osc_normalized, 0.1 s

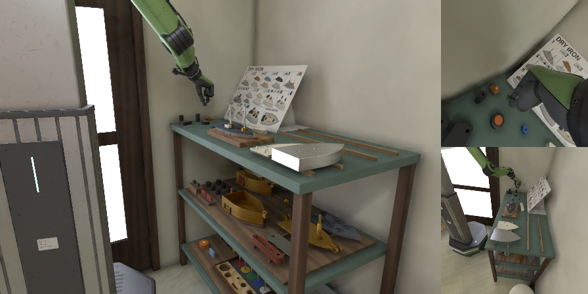R 455 -538 900, 2 -12 -99, 58 -81 11, 0, tips 15 37 125, 16 56 126, 6 45 64, -10 42 57. Base. Camera -905 -279 1050, 94 -23 -26, -24 -97 -1

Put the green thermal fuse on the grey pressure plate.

[0.000, 0.000, 0.000, 0.000, 0.000, 0.000, 1.00, 0.000, 0.000, 0.000, 0.000, 0.000, 0.000, 0.000, 0.000, 0.000, 0.000, 0.000, 0.000, 0.000, 0.000, 0.000]
